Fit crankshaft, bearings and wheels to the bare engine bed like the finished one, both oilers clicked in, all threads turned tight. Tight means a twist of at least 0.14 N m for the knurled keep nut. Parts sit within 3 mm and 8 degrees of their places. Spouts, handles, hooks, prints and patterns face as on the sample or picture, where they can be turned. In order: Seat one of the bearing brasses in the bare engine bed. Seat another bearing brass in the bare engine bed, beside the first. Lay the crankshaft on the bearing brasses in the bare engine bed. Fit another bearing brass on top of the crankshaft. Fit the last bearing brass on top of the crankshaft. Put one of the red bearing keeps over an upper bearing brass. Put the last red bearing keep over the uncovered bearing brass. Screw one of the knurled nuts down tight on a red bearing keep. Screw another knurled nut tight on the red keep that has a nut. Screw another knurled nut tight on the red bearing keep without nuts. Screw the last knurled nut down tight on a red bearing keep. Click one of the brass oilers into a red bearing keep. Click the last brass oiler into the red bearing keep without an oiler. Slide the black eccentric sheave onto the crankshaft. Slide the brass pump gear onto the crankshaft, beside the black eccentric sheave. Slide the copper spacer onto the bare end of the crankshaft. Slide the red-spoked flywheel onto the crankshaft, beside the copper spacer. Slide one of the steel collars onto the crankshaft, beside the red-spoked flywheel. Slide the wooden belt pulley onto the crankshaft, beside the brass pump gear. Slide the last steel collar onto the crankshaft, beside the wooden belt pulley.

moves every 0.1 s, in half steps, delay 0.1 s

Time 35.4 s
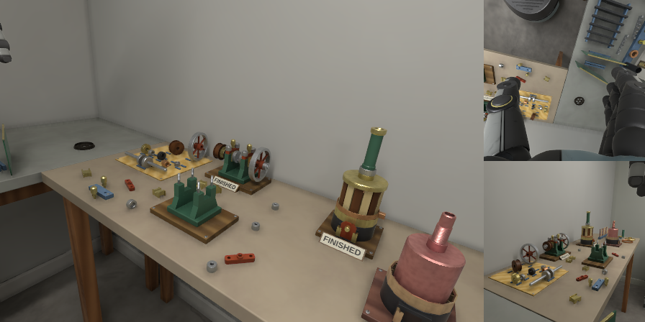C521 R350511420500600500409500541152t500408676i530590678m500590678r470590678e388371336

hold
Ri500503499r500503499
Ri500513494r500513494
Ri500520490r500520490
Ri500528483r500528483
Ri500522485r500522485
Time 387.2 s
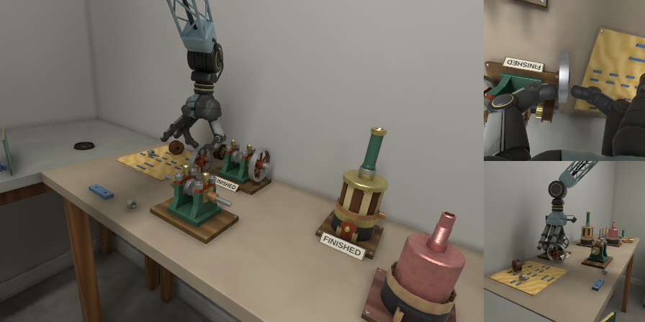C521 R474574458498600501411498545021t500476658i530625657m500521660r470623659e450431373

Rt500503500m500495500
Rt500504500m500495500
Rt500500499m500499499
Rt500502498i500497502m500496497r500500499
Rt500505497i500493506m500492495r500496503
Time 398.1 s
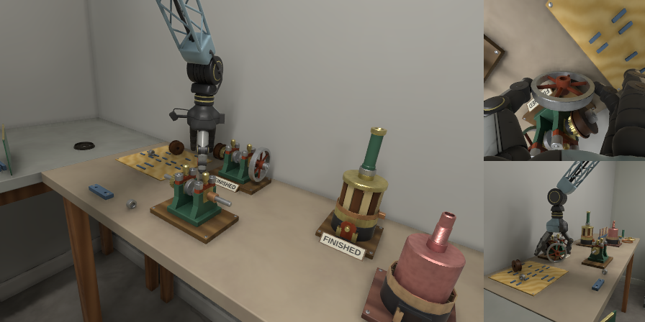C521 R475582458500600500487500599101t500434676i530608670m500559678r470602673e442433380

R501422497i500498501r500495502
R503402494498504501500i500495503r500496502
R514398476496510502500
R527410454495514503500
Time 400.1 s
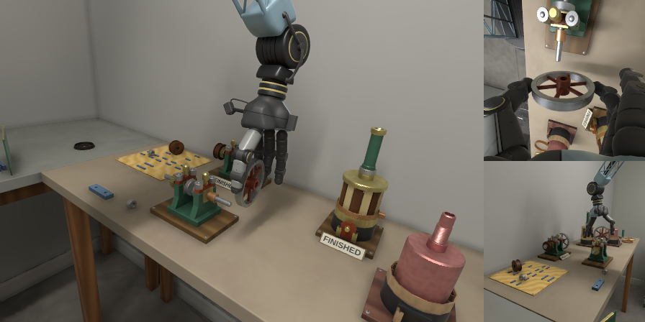C521 R512564384487597482550523584101t500434676i530602674m500559678r470595676e453416350

R471548493495508498500
R471530509497506499500
R481510510
R492500507
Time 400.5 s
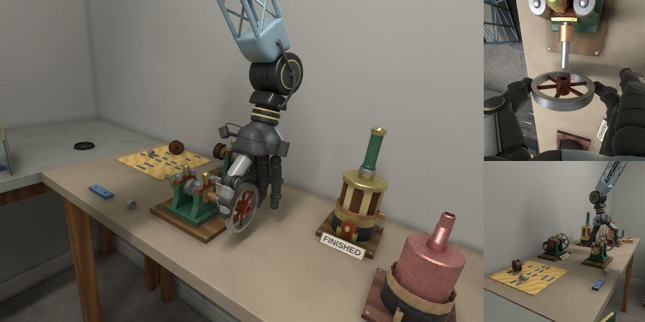C521 R508576380486597479556525579101t500434676i530602674m500559678r470595676e455420354

hold
hold
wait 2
R497494499
R494494501502502499500
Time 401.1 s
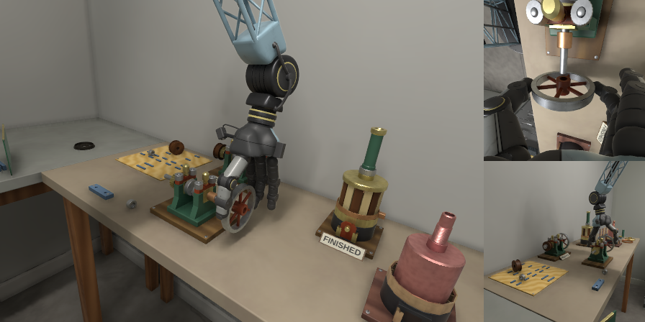C521 R507576381486597479556525579101t500434676i530602674m500559678r470595676e455420355

R491494505
R489494506
R490496507
R490496507
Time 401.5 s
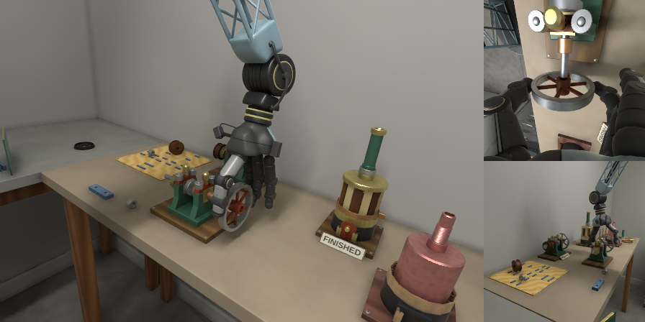C521 R505576382486597480557524579101t500434676i530602674m500559678r470595676e454419355

R490494507
R490494507
R490494507
R490496507
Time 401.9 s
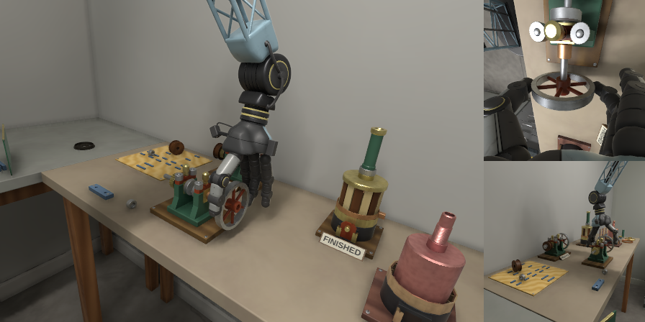C521 R503576383486597480557524579101t500434676i530602674m500559678r470595676e453419355

R490494507
R490494507
R490494507
R490494507
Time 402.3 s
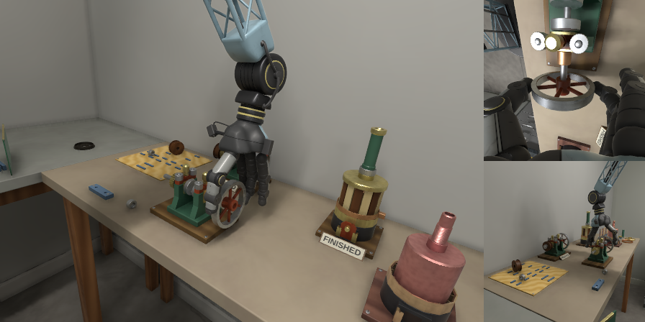C521 R501576385486597480557524579101t500434676i530602674m500559678r470595676e452419356

R490494507
R490494507
R489494508
R489494508
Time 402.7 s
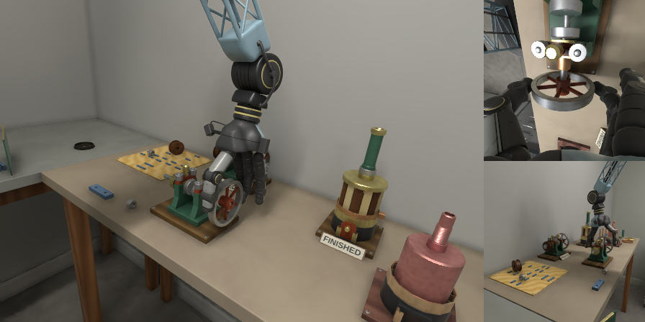C521 R499576386486597480557524579101t500434676i530602674m500559678r470595676e451419357

R489494508
R489494508
R490494507
R490494507
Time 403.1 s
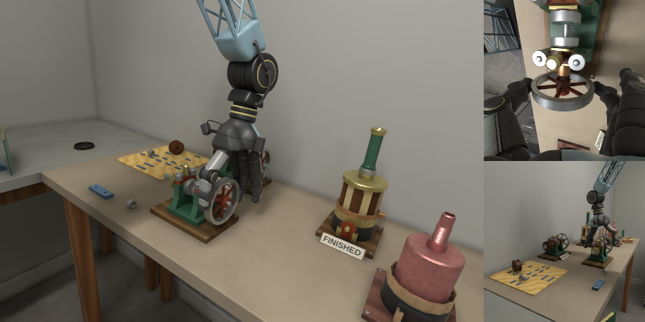C521 R497576388486597480557524579101t500434676i530602674m500559678r470595676e450418357

R490494507
hold
R496494505
hold
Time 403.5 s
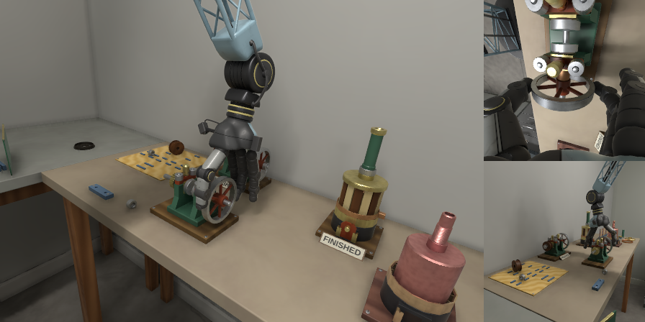C521 R496576389486597480557524579101t500434676i530602674m500559678r470595676e449418358

hold
R498498501t500529498i500499500m500456492
Rt500511500m500483499
Rt500499500i500501500m500500501
Rm500501500
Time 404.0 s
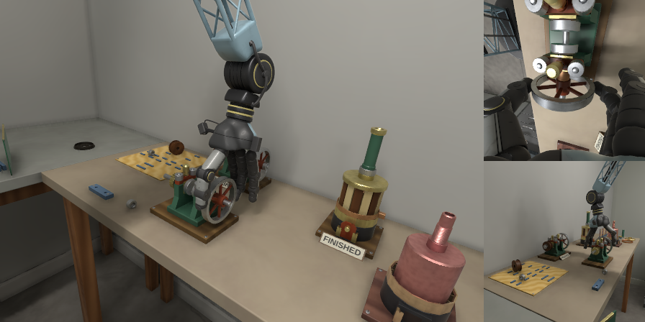C521 R496577389486597480557524579102t500434676i530601674m500559678r470595676e449418358

Rt500499500
Ri500499500
Rt500497501m500503500
Rt500496501m500504500
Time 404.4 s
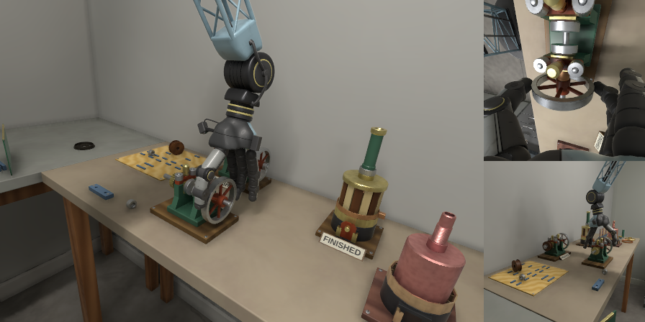C521 R496576389486597480557524579107t500431676i530602674m500562678r470595676e449418358

hold
Rt500497500i500511493m500505500r500514493
Rt500498500i500515490m500506500r500517491
R502486499i500515490r500517490
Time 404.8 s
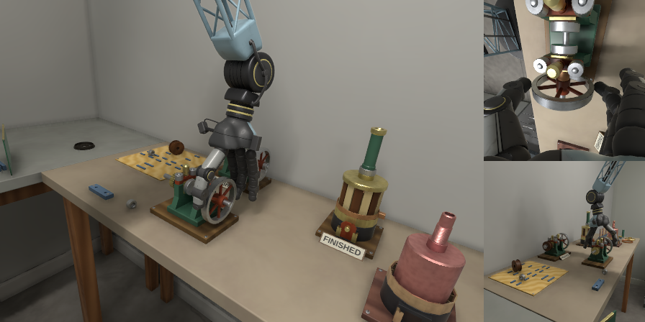C521 R496576389486597480557524579114t500428676i530602673m500565678r470595676e449418358

R504470498i500513490r500514490
R503448496i500509493r500513490
R501432497t500494499i500507494r500511491
R494430510t500498499m500496499
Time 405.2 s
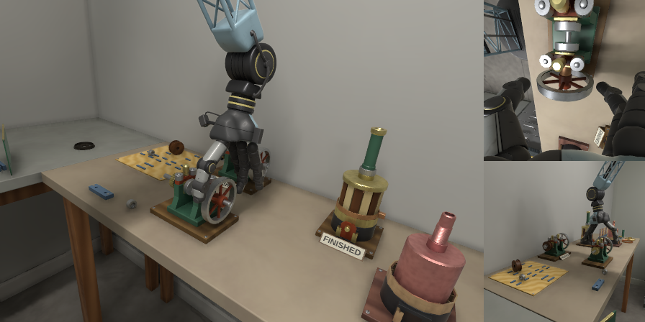C521 R496570389486597480557524579121t500425677i530621660m500570679r470618663e447415355

R482436526502500499500t500503499i500501499m500493499
R468460549502498499500t500508500m500490500
R455484565501498497500t500510500m500490500
R449500575501496497500t500511500m500489500
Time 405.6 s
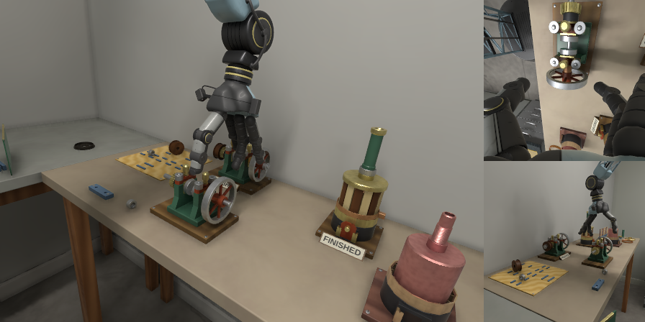C521 R492557394487597482557522579114t500427676i530624658m500564678r470624657e440409351

R447504574503496496500t500509500m500489500
R446504572504496495500t500508500m500488499
R447506574503496494500t500508500m500488494
R449508575503496494500t500509500m500488489
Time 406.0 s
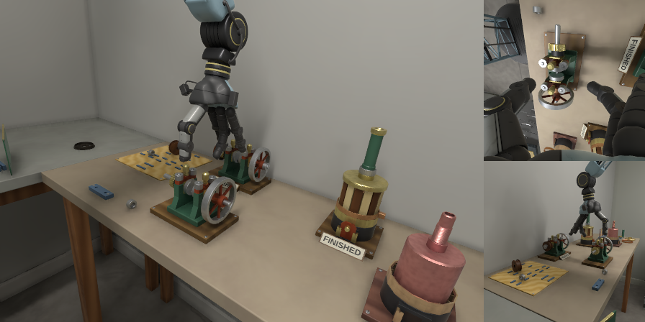C521 R481558410490598483555520581090t500437676i530623658m500550678r470624657e434411357

R449510573504496495500t500510500m500489485
R448512571504496495500t500510500m500490488
R449512573504496495500t500509496m500491493
R447512574503496494500t500510491m500497497
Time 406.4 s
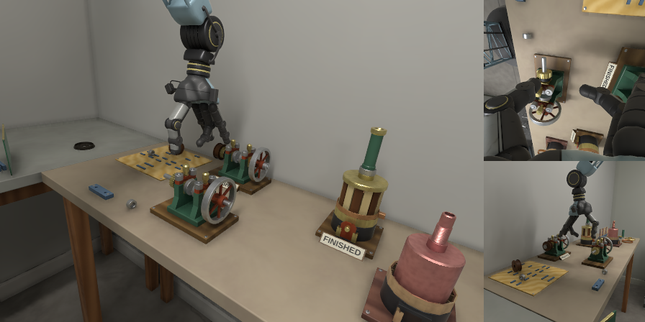C521 R470560426495599485554516583064t500447676i530623658m500534663r470624657e428413364

R449512573503496494500t500511487m500497500
R449512573503494494500t500511485m500497500
R450514572504494495500t500510490
R449516573504496495500t500508495
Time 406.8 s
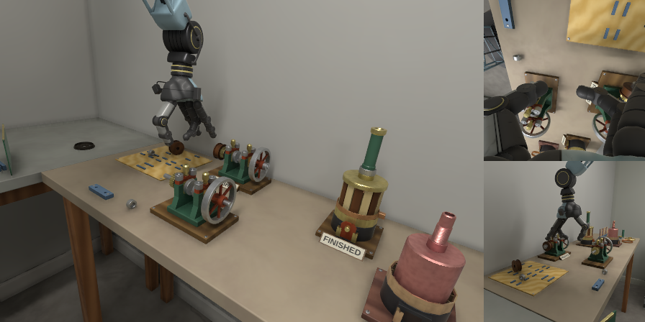C521 R459562442500599486551512585044t500461663i530623658m500529660r470624657e422418373

R448516571503496494500t500504501m500498499
R449516573503496494500i500499501m500488495r500496503
R449518570503496494500t500496500i500501499m500499500r500501500
R451518570503494494500t500499499m500502501r500501499
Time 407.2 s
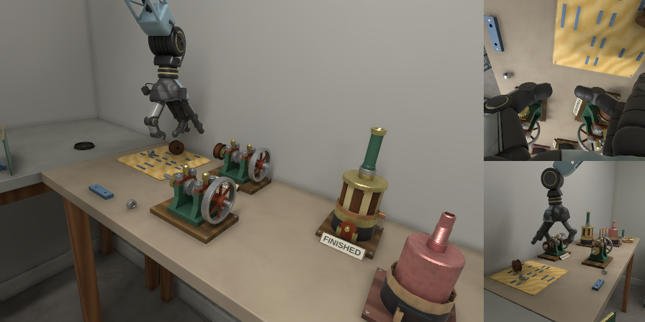C521 R448566458504599488549508587033t500468659i530623658m500525659r470624658e416424382

R448518571504494495500t500503499i500502498
R448520571504496495500
R450522572503496494500
R450524572503496494500i500503497
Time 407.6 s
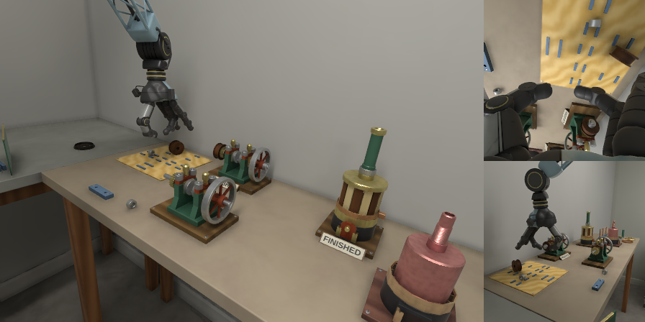C521 R439569471508599490546505588034t500468658i530623659m500526660r470624657e409432390

R449526570504496495500
R454530566
R458534561503498496500
R469542544503498496500
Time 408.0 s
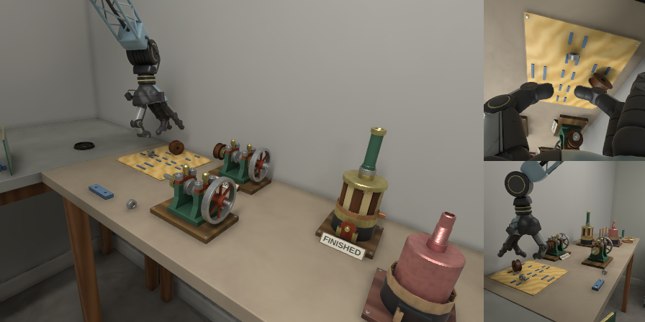C521 R427576489512599492544502590032t500470658i530622659m500526660r470624657e402443399

R484548520
R497544504
R500534500
R500520500
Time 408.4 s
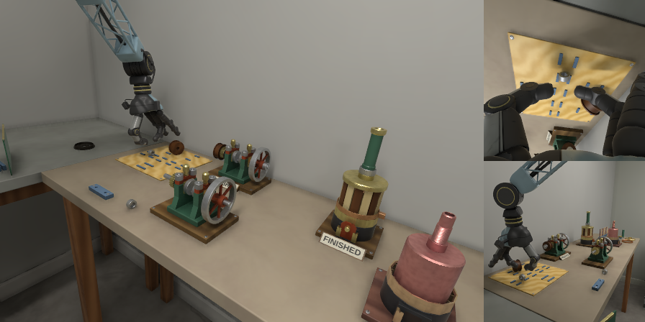C521 R423585495514599492543501590032t500471658i530622659m500526660r470624657e399452405

hold
hold
hold
R502510499
